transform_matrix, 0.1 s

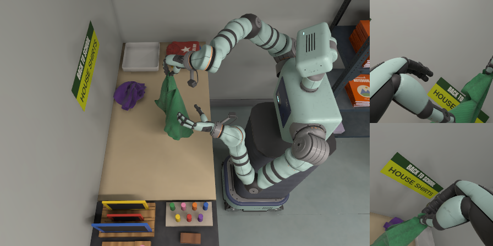R 563 7 1389, 30 -17 -94, 82 -46 34, 0, tips 12 31 105, 16 43 105, 5 41 107. L 491 97 1271, 61 -78 13, -74 -62 -25, 73, tips 13 3 104, 18 -82 105, 3 -82 106. Base. Camera 491 667 2129, 1 -52 -86, -100 0 -1
right matrix: 0.492 0.819 0.297 0.563 0.871 -0.461 -0.170 0.007 -0.002 0.342 -0.940 1.389; gripper: 0.000; thumb: 0.012 0.031 0.105; index: 0.016 0.043 0.105; middle: 0.005 0.041 0.107
left matrix: -0.276 -0.744 0.609 0.491 -0.061 -0.618 -0.783 0.097 0.959 -0.253 0.126 1.271; gripper: 0.073; thumb: 0.013 0.003 0.104; index: 0.018 -0.082 0.105; middle: 0.003 -0.082 0.106
base: 0.000 0.000 0.000

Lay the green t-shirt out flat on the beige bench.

right matrix: 0.492 0.819 0.297 0.562 0.871 -0.461 -0.170 0.007 -0.002 0.342 -0.940 1.390; thumb: 0.015 0.055 0.095; index: 0.016 0.029 0.099; middle: 0.004 0.030 0.101
left matrix: -0.295 -0.739 0.606 0.506 -0.041 -0.624 -0.781 0.072 0.955 -0.255 0.154 1.303
